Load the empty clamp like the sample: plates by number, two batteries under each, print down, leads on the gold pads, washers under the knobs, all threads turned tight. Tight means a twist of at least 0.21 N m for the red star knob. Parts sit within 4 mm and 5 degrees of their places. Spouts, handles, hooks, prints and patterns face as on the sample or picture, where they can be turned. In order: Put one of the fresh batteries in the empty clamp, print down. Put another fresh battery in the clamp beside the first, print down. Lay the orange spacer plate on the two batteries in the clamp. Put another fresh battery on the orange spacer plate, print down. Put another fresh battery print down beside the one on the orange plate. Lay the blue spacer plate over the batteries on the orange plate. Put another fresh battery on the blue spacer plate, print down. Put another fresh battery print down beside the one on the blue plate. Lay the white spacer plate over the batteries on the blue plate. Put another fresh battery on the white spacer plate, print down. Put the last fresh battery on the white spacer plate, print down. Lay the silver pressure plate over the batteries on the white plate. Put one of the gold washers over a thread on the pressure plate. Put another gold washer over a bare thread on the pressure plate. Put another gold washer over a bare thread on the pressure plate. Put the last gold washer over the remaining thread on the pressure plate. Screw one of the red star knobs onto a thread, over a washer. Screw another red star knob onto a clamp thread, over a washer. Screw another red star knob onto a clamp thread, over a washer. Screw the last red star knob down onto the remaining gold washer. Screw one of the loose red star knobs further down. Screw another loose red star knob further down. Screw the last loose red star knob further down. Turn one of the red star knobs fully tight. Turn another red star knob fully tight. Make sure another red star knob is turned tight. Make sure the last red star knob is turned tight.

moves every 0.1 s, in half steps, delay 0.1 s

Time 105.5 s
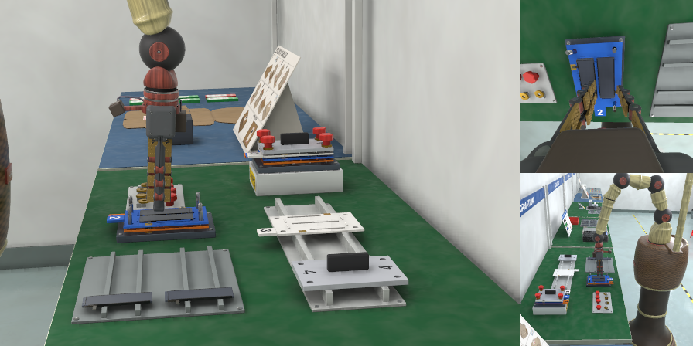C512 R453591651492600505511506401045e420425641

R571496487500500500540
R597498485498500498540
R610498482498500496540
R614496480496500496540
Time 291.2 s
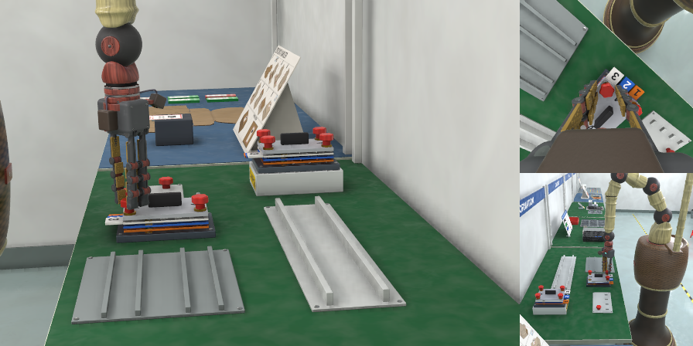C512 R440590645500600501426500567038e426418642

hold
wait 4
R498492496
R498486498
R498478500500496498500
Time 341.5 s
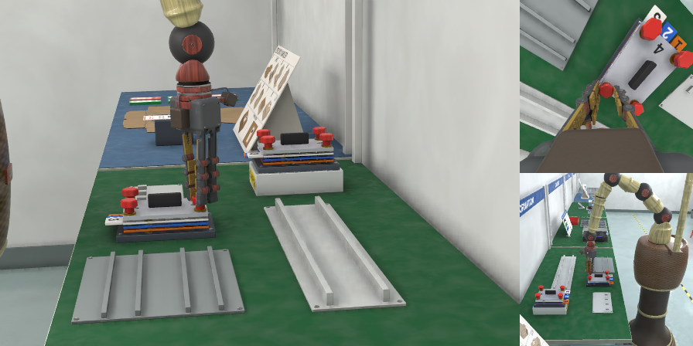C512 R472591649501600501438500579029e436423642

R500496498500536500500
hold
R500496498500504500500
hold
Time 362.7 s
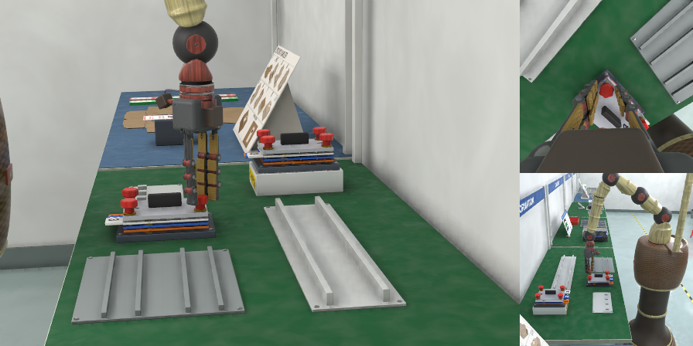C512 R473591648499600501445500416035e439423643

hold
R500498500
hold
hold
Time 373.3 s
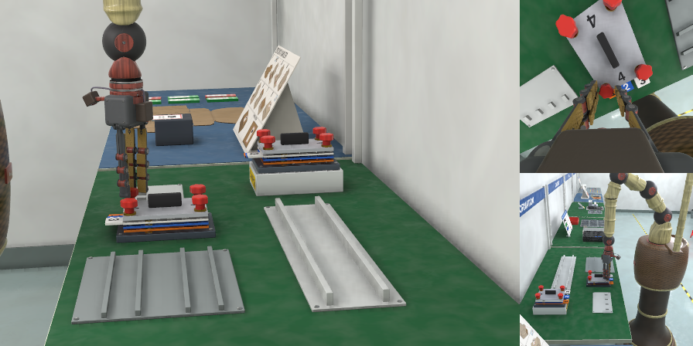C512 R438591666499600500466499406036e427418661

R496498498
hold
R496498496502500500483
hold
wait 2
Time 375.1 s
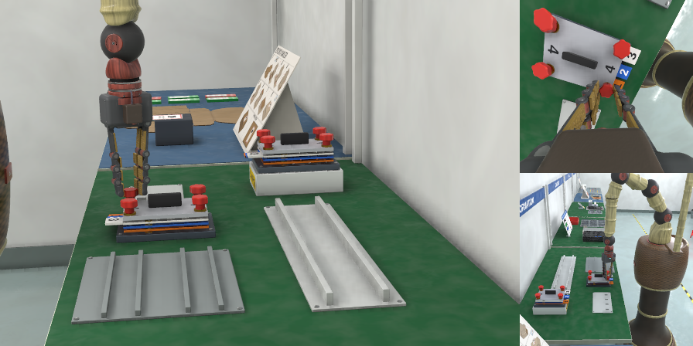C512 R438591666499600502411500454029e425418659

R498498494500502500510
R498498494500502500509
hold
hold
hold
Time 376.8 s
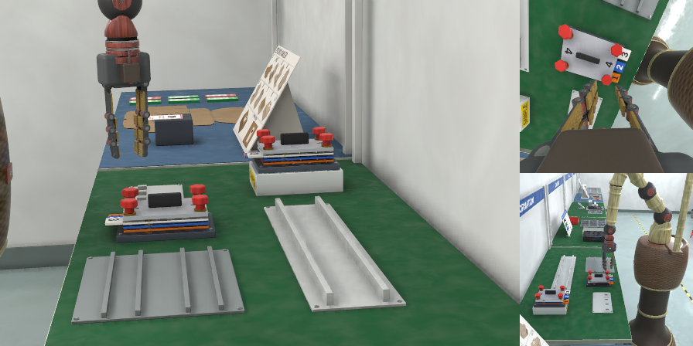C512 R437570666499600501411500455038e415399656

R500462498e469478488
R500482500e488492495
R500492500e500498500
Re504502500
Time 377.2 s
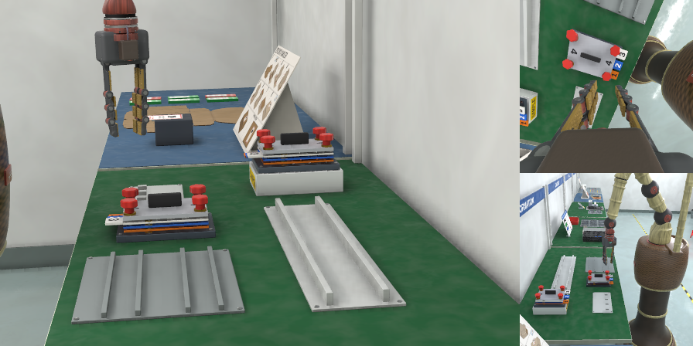C512 R438561666500600501411500455038e407393653

hold
hold
hold
hold
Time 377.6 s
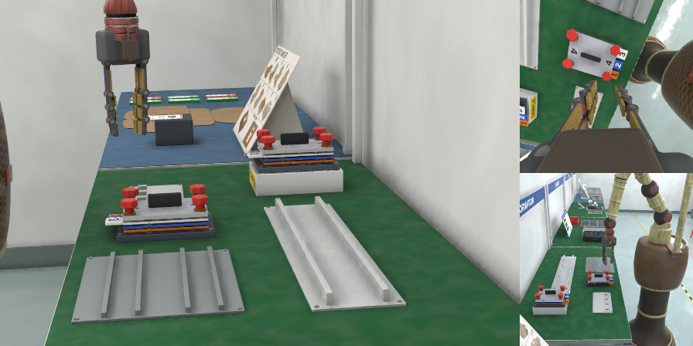C512 R438561666499600501411500455038e407393653

hold
hold
hold
hold
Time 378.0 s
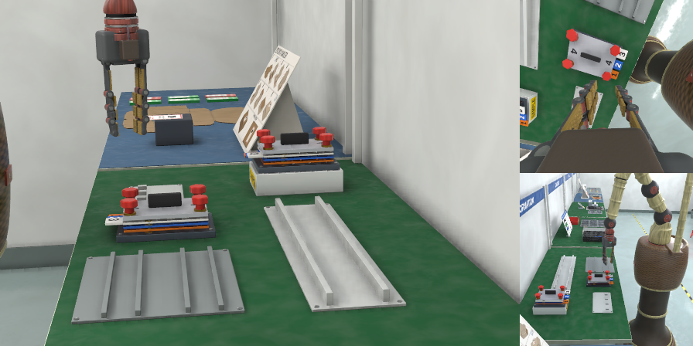C512 R438561666499600501411500455038e407393653

hold
hold
hold
hold
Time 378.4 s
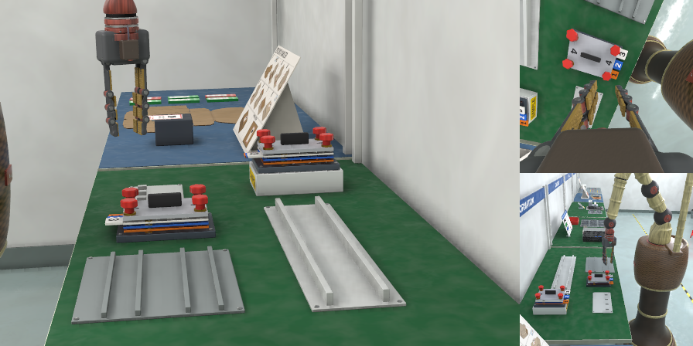C512 R438561666499600501411500455038e407393653

done
